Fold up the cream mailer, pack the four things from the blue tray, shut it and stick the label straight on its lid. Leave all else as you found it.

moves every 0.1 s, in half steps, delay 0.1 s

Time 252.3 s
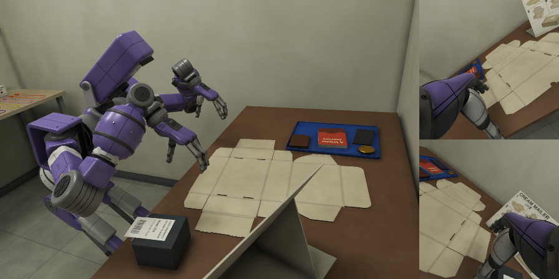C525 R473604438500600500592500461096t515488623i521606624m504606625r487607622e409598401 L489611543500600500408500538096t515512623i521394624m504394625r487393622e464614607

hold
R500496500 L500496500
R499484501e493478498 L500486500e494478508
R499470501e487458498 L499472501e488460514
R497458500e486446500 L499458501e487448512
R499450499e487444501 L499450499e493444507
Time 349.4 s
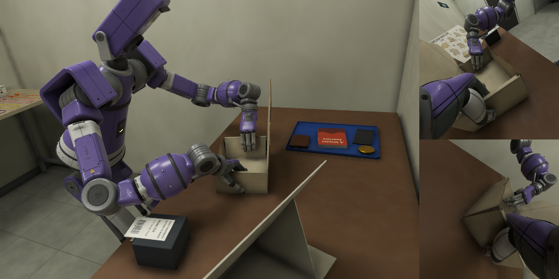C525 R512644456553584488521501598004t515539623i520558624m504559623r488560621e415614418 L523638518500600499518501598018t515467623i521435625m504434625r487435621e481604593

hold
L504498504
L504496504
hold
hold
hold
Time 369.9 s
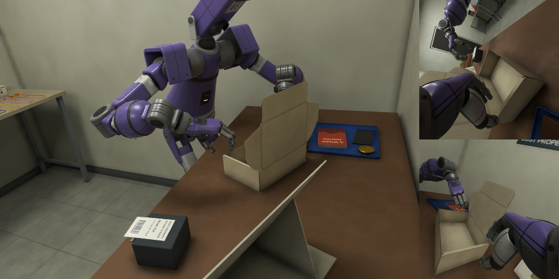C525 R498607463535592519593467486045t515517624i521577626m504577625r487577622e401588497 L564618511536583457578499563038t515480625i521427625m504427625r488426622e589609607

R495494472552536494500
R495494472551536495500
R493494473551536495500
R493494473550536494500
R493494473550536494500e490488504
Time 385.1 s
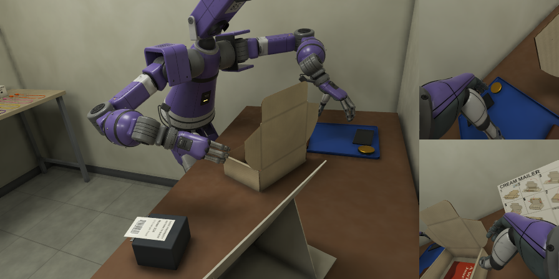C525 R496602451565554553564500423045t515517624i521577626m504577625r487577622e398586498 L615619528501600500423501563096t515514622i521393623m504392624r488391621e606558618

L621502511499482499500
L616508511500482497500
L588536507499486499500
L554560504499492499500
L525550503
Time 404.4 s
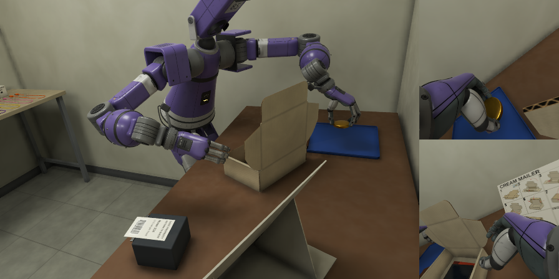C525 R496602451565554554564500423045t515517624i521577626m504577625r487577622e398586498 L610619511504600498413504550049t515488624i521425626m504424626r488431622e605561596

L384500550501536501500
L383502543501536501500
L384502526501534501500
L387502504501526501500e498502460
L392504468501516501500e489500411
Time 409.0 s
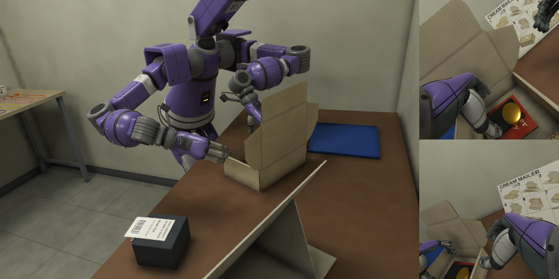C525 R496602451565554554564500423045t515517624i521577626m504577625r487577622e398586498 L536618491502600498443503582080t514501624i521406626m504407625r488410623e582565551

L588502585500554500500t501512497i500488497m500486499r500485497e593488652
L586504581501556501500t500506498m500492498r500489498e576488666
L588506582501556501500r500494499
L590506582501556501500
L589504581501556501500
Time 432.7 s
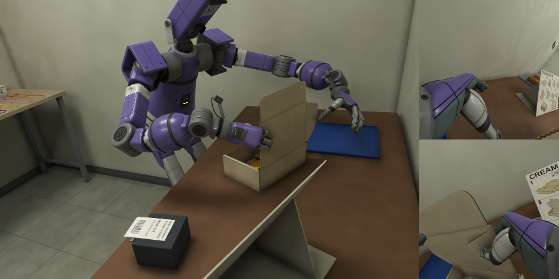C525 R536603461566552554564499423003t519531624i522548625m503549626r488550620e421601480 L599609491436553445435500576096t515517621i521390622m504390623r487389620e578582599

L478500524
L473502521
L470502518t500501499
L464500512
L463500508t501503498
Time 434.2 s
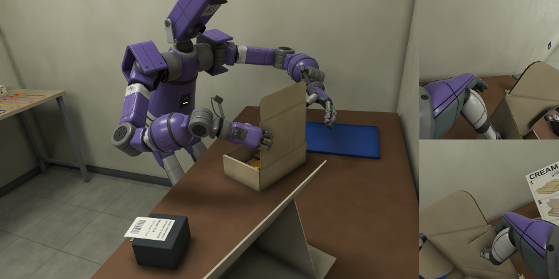C525 R536603461566552554564499423003t519531624i522548625m503549626r488550620e421601480 L577602490436553445435500576096t514519620i521390622m504390623r487389620e580574610

L495492483t505496501
R501526507499500504500 L495492486499498499500t504497501
R494526514492500497500 L492494500492498491500t504497501
R487528524485500490500 L486498514485500487500
R481532529480500488500e457518522 L481504524481500483500t503498501
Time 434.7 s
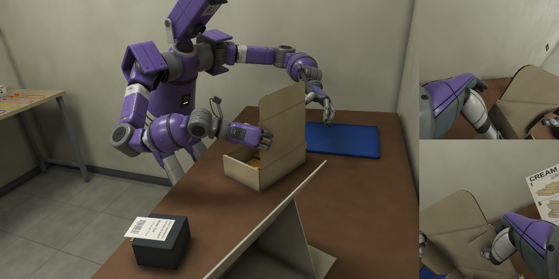C525 R534603463569551551563491423002t519532624i522549625m503549626r488551620e418603482 L574600489439553441435508575096t517516621i521390622m504390623r487389620e581573610

R482534531479500487500e457518522 L480504525481498483500
R482536531479500487500 L478506524478500483500t501498501
R482540528480498485500 L477508522478502483500
R484542527480498485500 L478512521479500484500t500498501
R485544525479500487500 L481514521479500484500
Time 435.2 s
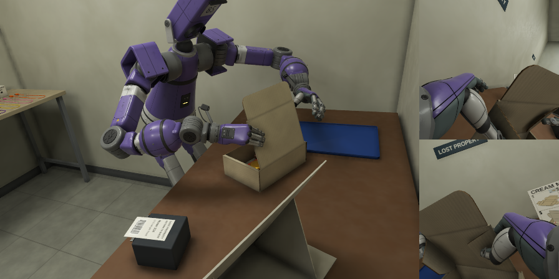C525 R529604468577548542560468427003t519532624i522549625m503550626r488551620e409605486 L568601495446551432438531572096t517517621i521390622m504390623r487389620e580576617

R487544524480500488500 L484516521479500484500t500498501
R488544522482500487500 L485516520478498483500t500497501
R491544522482500487500 L485518520478498483500
R493542521480500485500 L485522520479498481500t500496501
R490540515482502487500 L486522517481500483500
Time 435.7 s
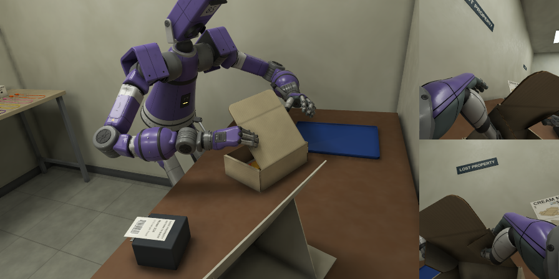C525 R525609474584543533553445435004t517531624i522549625m503551627r487553621e401605490 L563604501454545423445554564096t514517621i521390622m504390623r487389620e572594626

R486538511482502487500 L486522517479500484500
R486536514480500485500 L486522517479498484500
R487534512482498487500 L487524515479498484500t503497501
R491528508490498493500t502529488 L493516507487500490500
hold
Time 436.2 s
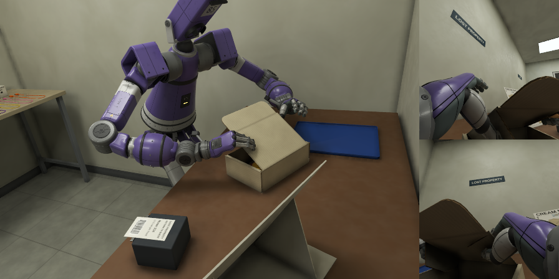C525 R523614478590535525543427447004t517531624i522548625m503551627r487554621e398599486 L560609505461536416455572552096t515516621i521390622m504390623r487389620e564605631

R499514499501500501500 L500502497t502498500
hold
Lt502499500
L504500501t501502500i500503502m500502502r500503502
L525496517t500499500i500503501m500501500r500506502
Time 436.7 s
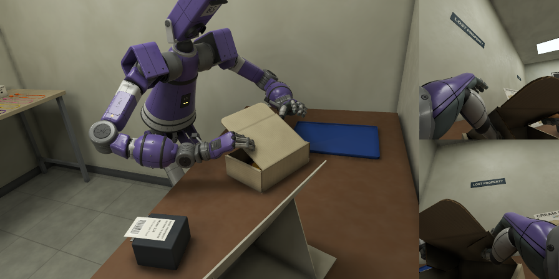C525 R522614478591534525542426448004t517531624i522548625m503551627r487554621e399599486 L560610505461536415455573552096t516515621i521390622m504390623r487389620e563605631

L549492536t500494502i500504501m500502500e514462529
Rt504529488i497483492 L564480549t500493502i500504501m500502500r500504500e519444537
L563468548t500494502i500503501r500499500e522434537
L553456535510496496500t500495501i500503501m500502500
L536454518521494493500t500504500i500498500m500500501
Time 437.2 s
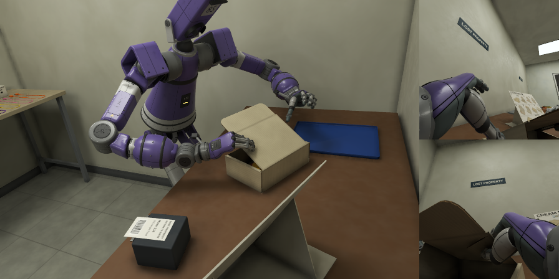C525 R522615478590534525543426448004t517530624i522547625m503551627r487554621e399599486 L573604516461537416455573552096t515509623i521397624m504393624r487394621e567594638

L511464497530492491500t500504500m500501501
L495480483534492489500
L491486476536490488500
L492488474537490487500
L489488474538490485500e522462468
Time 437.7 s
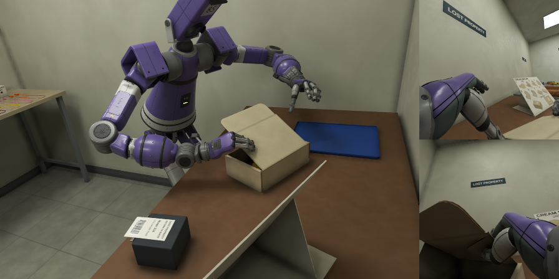C525 R522615478590534525543426448004t517530624i522547625m503551627r487554621e399599486 L575597514472562427456559568096t515512623i521394624m504394625r487393621e573577639

Ri497485493 L488486473541488485500
L482488467548488484500
L482484461554486481500
L480484459556486480500
L481484457556486480500
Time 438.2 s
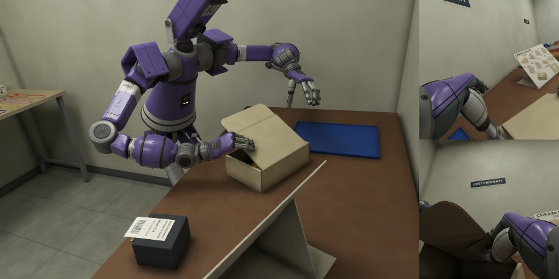C525 R522615478590535525543426448004t517530624i523547625m503551627r487554621e399599486 L571594506492592462454530584096t515512623i521394624m504394625r487393621e581570617

L477486459554486481500e505458364
Rt505530488 L465488461548488484500
L434490466528492489500
L402494467511496495500
L386496468
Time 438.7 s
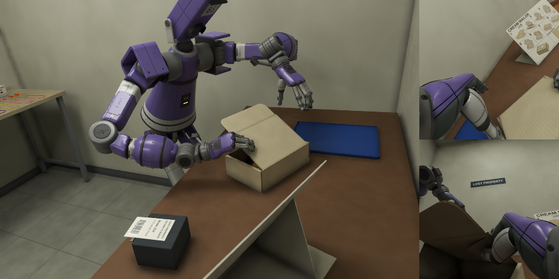C525 R522615478590535525543426448004t517530624i523547625m503551627r487554621e399599486 L560592498504600494449507586096t515512623i521394624m504394625r487393621e580562591

L383498471e469484416
L383512479e466484422
Re500496497 L394526491e466494433
L434522497
hold
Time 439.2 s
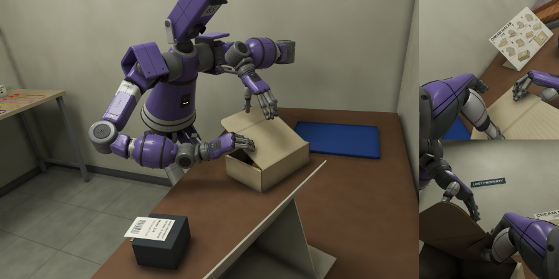C525 R522615478590535525543426447004t517530624i523547625m503551627r487554621e399599486 L531594493505600494449508586096t515512623i521394624m504394625r487393621e572560570

L499502499
hold
L500504500
Rt506530487r501495498 L496514504
L493524510501502501500
L491528511
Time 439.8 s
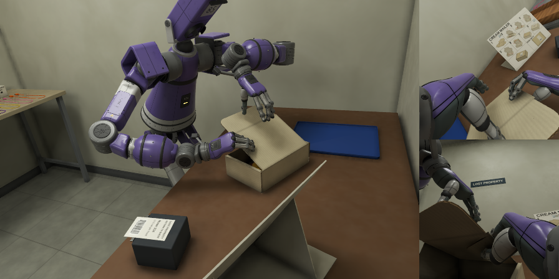C525 R522615478590534525543426447004t517530624i523547625m503551627r487554621e399598485 L529596494505600494449507586096t515512623i521394624m504394625r487393621e571561568

L493526510500500500500
L493528510497500497500
Ri497488494r500496498 L493528510492500494500
L494530508489500491500
L496532504486500488500t499500500
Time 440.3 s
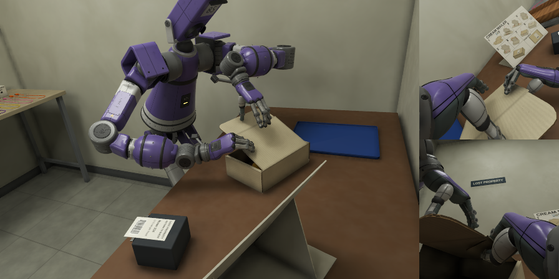C525 R522616478590535525543427447005t516528624i522545624m503550626r488554621e399598486 L527603496506599492450510586096t516512623i521394624m504394625r487393621e571565569

Rt509533487i499491496m502490495 L499534501485500487500
L503532497483500486500e499516501
L507530493483500486500t497496501
L512528489483500486500t497494502
L512526486482500487500t498492502
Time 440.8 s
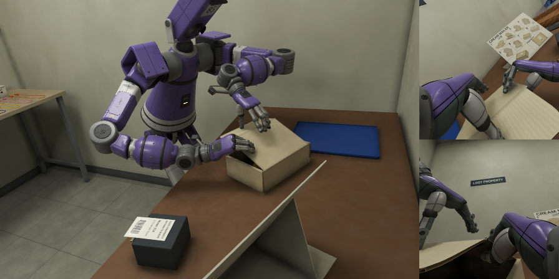C525 R522617477590535525543427447004t516527625i524543623m505550626r487554621e399599486 L527609496516596479451526583096t515518621i521394624m504394625r487393621e571569569

Rt510534486 L514522483482500487500t499490503
L516518482486500488500t501489503
L517512481489500491500t501489503
L519510479t502490503
Rt510534486i495491495 L520510478t502490503
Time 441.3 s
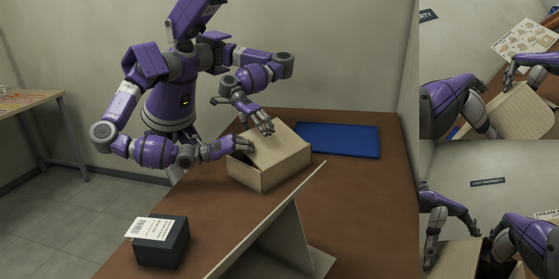C525 R522616477590535525543427447004t517527624i524544623m505550626r487553620e399598485 L531613492525592469454539580096t513514622i521394624m504394625r487393621e570573569

L514506483
R499502504 Lt502490503
hold
Rt511533485i498489495m500489494 Lt502492502
Lt501494501
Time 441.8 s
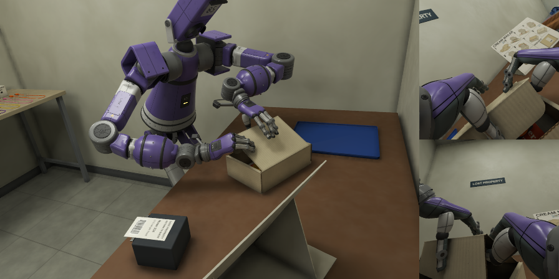C525 R523615477590535525543426447004t517529624i522547624m505551627r487554621e399598485 L533614489525591468455540579096t515511623i521394624m504394625r487393621e570574570

Lt501495501
Lt501496500
Lt501498500
hold
Lt501497501
hold
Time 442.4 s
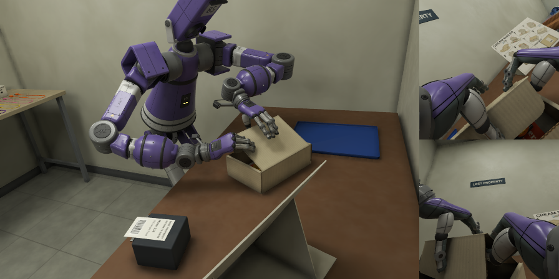C525 R523615477591534525542426448004t517530624i518548625m504551627r487554621e399598485 L533615489525591468455541579096t515511622i521394624m504394625r487393621e570574570

hold
hold
R496514507501500501500 L501510499499502499500e500500500
R496518510499500499500 L500520500497502497500e501502501
R494522511497500497500 L500524500497502497500e500510503
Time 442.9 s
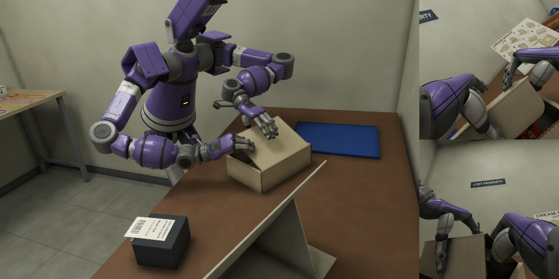C525 R522616477591534524542425448005t517530624i518548625m504551627r487554621e399599486 L533616489525591467456541580096t516512622i521394624m504394625r487393621e570574570

R496522510497498497500 L499520504500502500500t500496501
R496520507 L498504527514502512500
R497514506 L496482551529500522500
L495470564538500528500e523458530
L487470565538502528500t499501500
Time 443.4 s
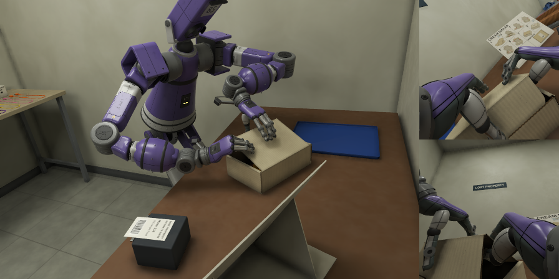C525 R522617478592531523539422451005t517530624i518548625m504551627r487555621e400600486 L531616499513598483452521585096t516508623i521394624m504394625r487393621e573571575

L479482556524502519500t499504500
R499512504 L477496545510500507500
L483502525
hold
hold
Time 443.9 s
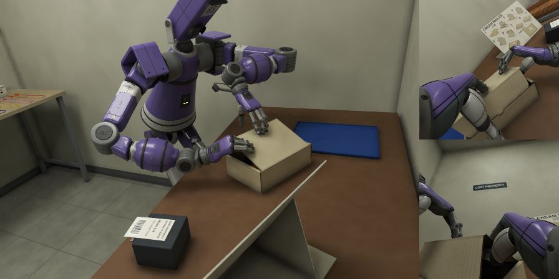C525 R522617478592532523539422451005t517530624i518548625m504551627r487555621e399600486 L527614509505600493452509587096t515512623i521393624m504393625r487393621e575569577

Lm500501501
Rt508525491i501490496m500491496r501496498 Li501502501
R499512501t503509498i501497499m500497499r500499499
R497512500504500504500t500499500i500501500m501500500r500501500
R499510499i499502501m500501500r500501500 Lm500502500
R499510499t501499499i499506501m500502499r500502500
R497508497t501499499i499506501m500503499r500502500 Lm499500500
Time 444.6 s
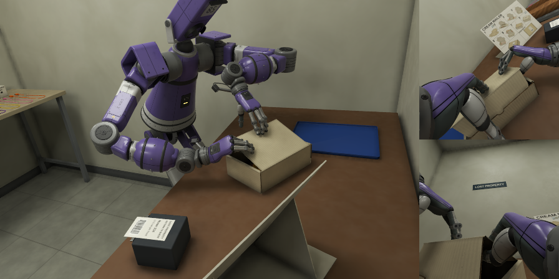C525 R522618478592532524540423451008t516527625i518548625m504553627r487556621e399600486 L527614509505600493452508587096t515512623i521394624m504394625r487393621e575569577

R494506494t500497500i500507500m500507500r500505500 Lm500499500
R483502488t499493500i501514500m501513499r500509500
R471500481t499489500i502518500m501518498r500515500
R465496475t499491500i502514500m500512499r500512500 Li499500500
R461494474t499494500i502507500m499505500r500505500
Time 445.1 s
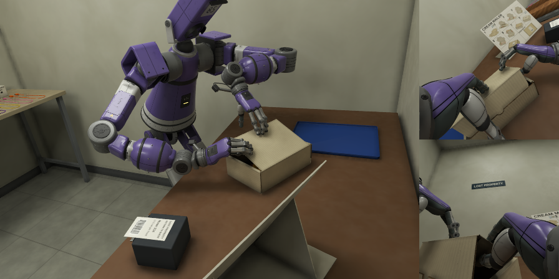C525 R517619475591533524541423450039t516515624i519568625m505571625r487571621e396596485 L527614509505600493452508587096t515512623i521395624m504394625r487393621e575569577

R448486469t499499500 L499506504
R434476463t500504500m500499500 L496510510501500501500
R430470462t500506500i501500500 L494512511
R434472463t500507500 L493516510504502501500i500501500m500502500
R458482477t500506500 L493524510i501502501
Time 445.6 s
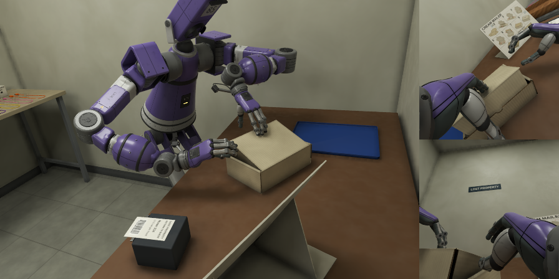C525 R503614467591533524541423450041t515516624i521572625m504572625r487573621e388586486 L526616510505600493452508587096t515512623i521393624m504392625r487393621e575570577

R485494493 L493530510
L494530508m500502500e499512501
L496530507m500502501e499510501
L496530504m500503501
L497530503
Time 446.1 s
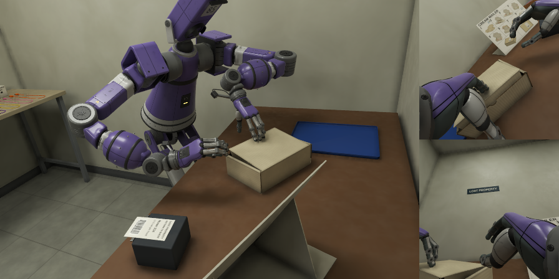C525 R498611464591533524541423450035t515521624i521572625m504572625r487573621e385582486 L524622512504600495452507588096t515512623i521395624m504392625r487393621e574574578

L499522501
L500514503i500499500m500503501
L500510503
L500510500m500503501
L500514500m500504501
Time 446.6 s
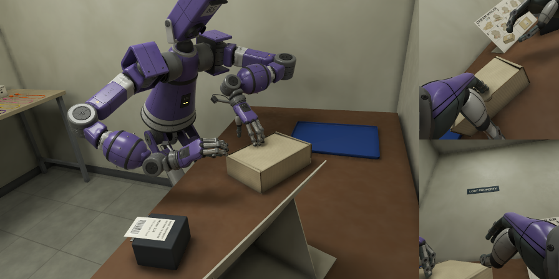C525 R498611464591533524541423450035t515521624i521572625m504572625r487573621e385582486 L524627513504600494452507588096t515512623i521395625m504393625r487393621e574577578

R501500499 L500518500
hold
hold
hold
R501496499 L501510501e497516508
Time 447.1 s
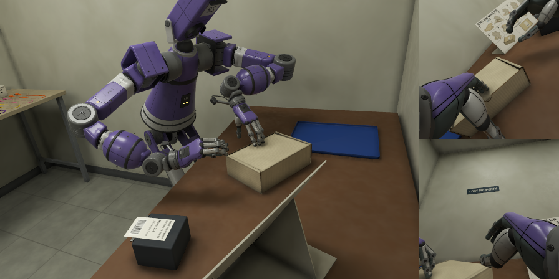C525 R498611464591533524541423450035t515521624i521572625m504572625r487573621e385582486 L524628512506600492452510587096t515512623i521396625m503393624r487393621e574578578

R501482499e497490506 L501496501506500503500m501504502e490534518
R501464499499500499500e494482511 L501476499e480540528
R500448500e494474514 L501452499e473530529
R500440500e494468514 L501440499500500500500m500498499e468518525
R500444500e496466513 L501444499m500497499e470506521
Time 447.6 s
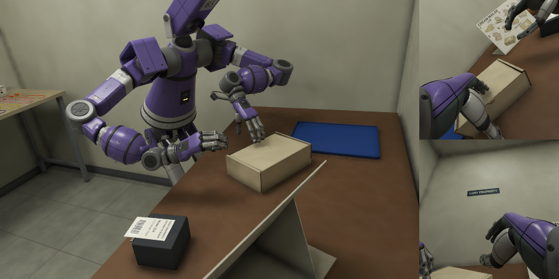C525 R498604464592532524540423451035t515521624i521572625m504572625r487573621e384578488 L524622512505600494452507588096t515512623i521396625m504397626r487393621e570584583

R500452500497500500500e497468511 L500452500e471496519
R500460500e500472511 L500460500e471492519
R500462500500500500500e501472513 L500462500e468492522
R500464500e501474516 L499464501e463494525
R500478500501500501500e505480517 L499476501501500501500e456500529
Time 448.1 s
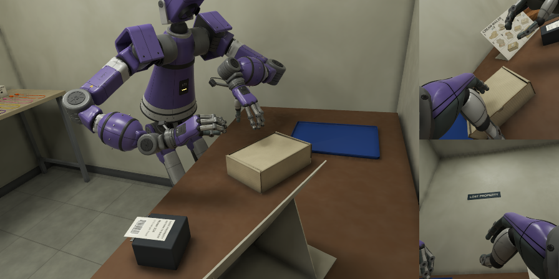C525 R498591464592532523540422451035t515521624i521572625m504572625r487573621e383570491 L524609512505600494452508588096t515512623i521396625m504394625r487393621e562584588

R500498500503500503500e505494514 L499496501e456518526
R500506500 L499506501501500501500e470522515
hold
R500496500
hold
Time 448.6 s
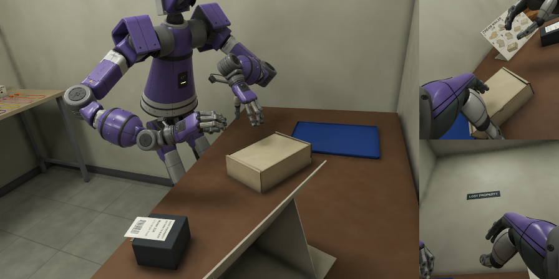C525 R498589464591533524541423450035t515521624i521572625m504572625r487573621e384568494 L524607513504600495452506588096t515512623i521396625m504394625r487393621e554586593

hold
B502498498
B505494494
B509489488
B513484483
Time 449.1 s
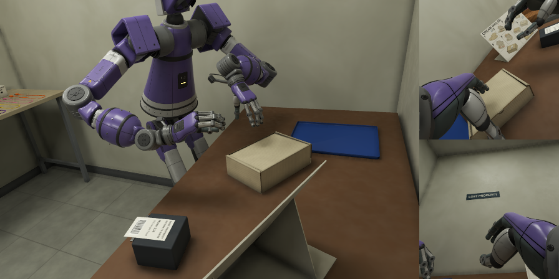C525 R496589462592533523540423450035t515521624i521572625m504572625r487573621e383568493 L523607510504600495453506588096t515512623i521396625m504394625r487393621e554586591

B517479478
B520475474
B523471470
R499500499 B526468466
B528465463
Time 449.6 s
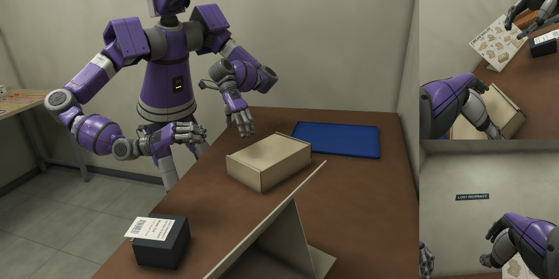C525 R481588443593533514535423447035t515521624i521572625m504572625r487573621e372568485 L511607488503600494462506592096t515512623i521396625m504394625r487393621e550586568

L500500497 B529463462
B531461460
B531461459
B531461459
B531461460
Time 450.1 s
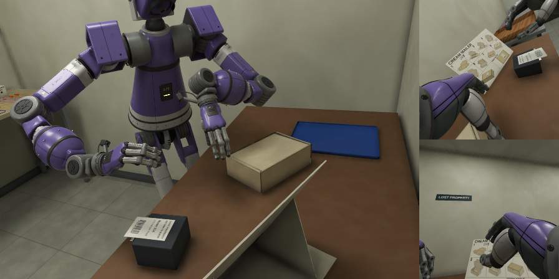C525 R453589415594533500527423442035t515521624i521572625m504572625r487573621e352568474 L490607456503600494476506597096t515512623i521396625m504394625r487393621e540586531

B529463462
B528464463
B525468467
B523471470
B520475473
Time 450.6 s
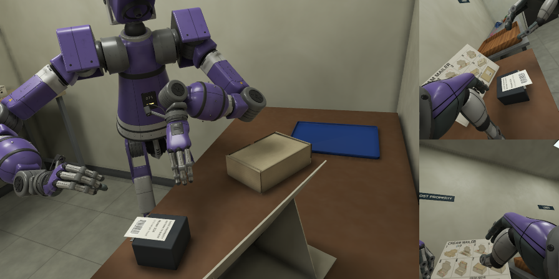C525 R423589394594533488519423439035t515521624i521572625m504572625r487573621e331568465 L466607429502600494489506599096t515512623i521396625m504394625r487393621e525586495

B517480478
B513484483
B509489488
B505493493
hold
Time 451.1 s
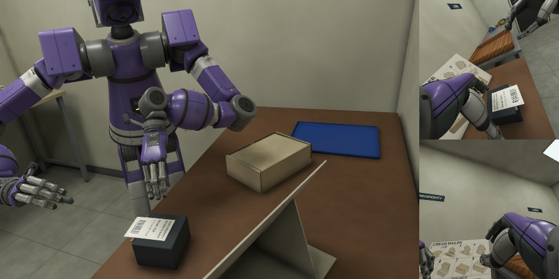C525 R408589385593533482515423438035t515521624i521572625m504572625r487573621e319568462 L452607417501600494495506600096t515512623i521396625m504394625r487393621e515586477

hold
hold
hold
hold
hold
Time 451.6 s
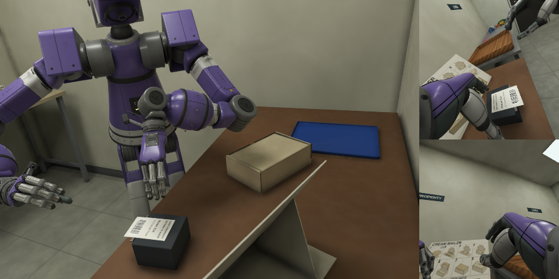C525 R408589385593533481515423438035t515521624i521572625m504572625r487573621e318568462 L452607418501600494496506600096t515512623i521396625m504394625r487393621e515586477

Rt500497501i500504501m500497498r500499500
Rt500488502i498515502m500484488r501490497
Rt500477501i496524501m501476472r502472478
Rt501475499i495524498m502477457r503469457
Rt500479497i496518496m502490466r502482457
Rt500488497m501496483r501497471
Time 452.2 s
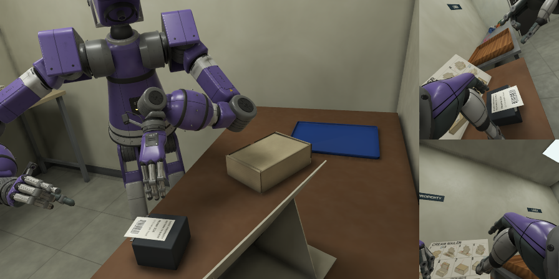C525 R408589385593533481515423438056t515500626i517596627m505546595r489544597e318568462 L452607417501600494496506600096t515512623i521396625m504394625r487393621e515586477

Rm500499494r500500489
Rm500500496r500500494
hold
Rm500500499
hold
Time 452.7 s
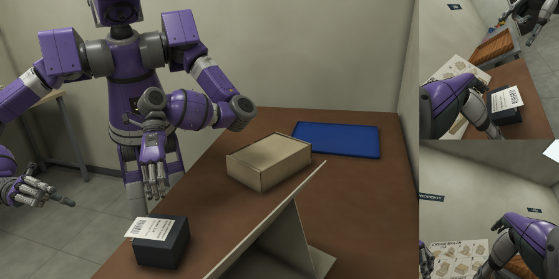C525 R408589385593533481515423438071t515488623i515605624m506544575r490540567e318568462 L452607417501600494496506600096t515512623i521396625m504394625r487393621e515586477

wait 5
Rt500505501i500496501 L541490485496506501500i500501500m500501500r500502500
R500498500t500511501i500488501 L581482472491514503500t500495502i500507501m500506500r500507500
R503496500t500516501i500484501 L602476474490518501500t500490501i500511500m500512500r500512500
R503496500t500513500i500487500 L604478484490518501500t500490501i500507499m500512500r500512500
Rt500512500i500487500 L606476492489518503500t500489500i500504498m500512500r500512500
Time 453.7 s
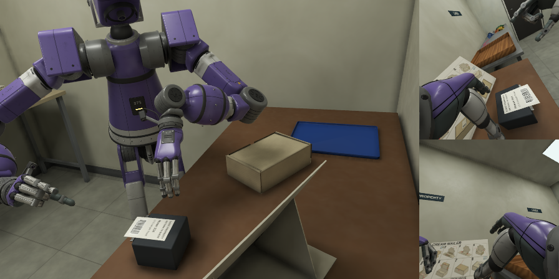C525 R408588385592533481515423438050t516502624i515591625m506543575r490540566e318567462 L468603413500599488505512599086t515506624i521407627m504403625r487403621e531578488

R499504504499498501500t500513500i500487500 L606476501489516503500i500506499m500512500r500512500e579436585
R504534527488484511500t500514500i500487500 L606476506489516503500i500512500m500512500r500512500
R510566551477468519500t500511500i500489500 L604476510489518503500t500496498i500512500m500512500r500512500
R513584565471458522500t500509500i500496500 L604476513489518503500t500491500i500512500m500512500r500512500
R513588571469456519500t500501500i500496500 L597476512491518503500t500488500i500512500m500510500r500505500
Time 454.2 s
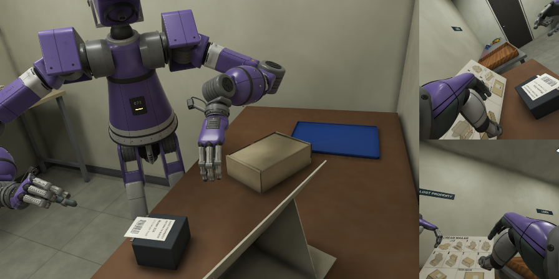C525 R409595391592539489527420447024t516519624i515573625m506543575r490540566e319568461 L493597413496598480520521596061t515496624i521419625m504420625r487421622e545564506

R513588571466456513500t500502500 L559484507494510503500t500488500i500505500m500505500r500505500
R516594568464458509500i500497500 L524494502t500489500i500504500m500503500r500503500
R527598543477470505500t500510498i501490498m500500497r500500498 L503502500500500500500t500499500i500502500r500503500
R536594515489486503500t500501500i500499500m500501500r499500500 Lt500491499i500509499m500504499
R528560501t500506499i500494499m500500499r500500499 Lt500497500i500501500m499500500
